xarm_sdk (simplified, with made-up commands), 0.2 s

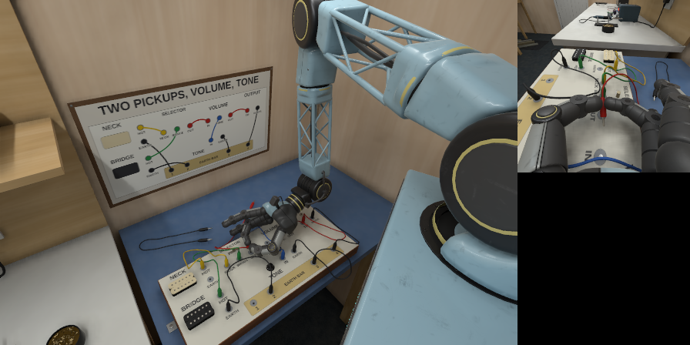R 488 -87 72, 33 85 -41, 93 -36 0, 1, tips 0 -14 158, 30 94 176, 0 10 161, -30 95 176. Base. Camera 182 341 724, 44 -68 -59, -84 -55 2
arm.set_servo_cartesian([488.1, -87.4, 72.4, -179.7, -65.6, 68.7])
arm.set_gripper_position(7)
arm.move_thumb(0.0, -14.1, 158.4)
arm.move_index(30.3, 94.1, 176.4)
arm.move_middle(0.0, 10.5, 160.7)
arm.move_ring(-30.3, 95.2, 176.0)
base.move(0.0, 0.0, 0.0)

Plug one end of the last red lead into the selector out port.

arm.set_servo_cartesian([486.4, -93.3, 70.3, -180.2, -60.5, 69.2])
arm.set_gripper_position(0)
arm.move_thumb(0.0, 3.9, 146.1)
arm.move_index(30.3, 94.9, 176.5)
arm.move_middle(0.0, -18.4, 139.3)
arm.move_ring(-30.3, 95.6, 175.9)
